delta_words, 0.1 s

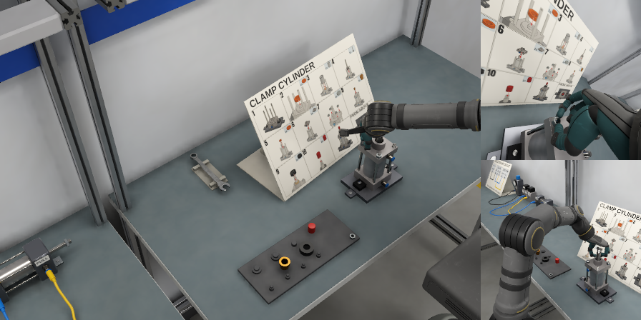R 289 1080 1076, 0 100 0, 13 0 99, 3, tips 11 27 91, 18 48 92, 6 37 61. Base. Camera 1220, -2 72 69, 100 3 0

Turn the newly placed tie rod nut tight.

R left 1 down 1 tipaway 0 close 3t506505498i498496497m500500500 B500500500
